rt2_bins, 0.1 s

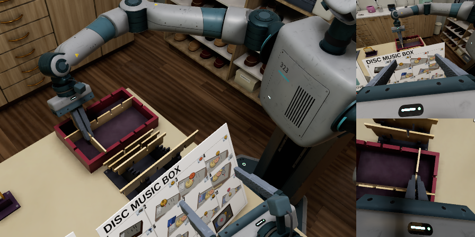R 678 -282 52, -12 39 -91, 96 29 0, 4. L 518 173 321, 1 -86 -51, -99 -8 11, 128. Camera 759 383 906, -35 -54 -77, -88 47 7

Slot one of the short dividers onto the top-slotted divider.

0 128 127 126 128 128 128 255 128 128 128 128 128 128 0
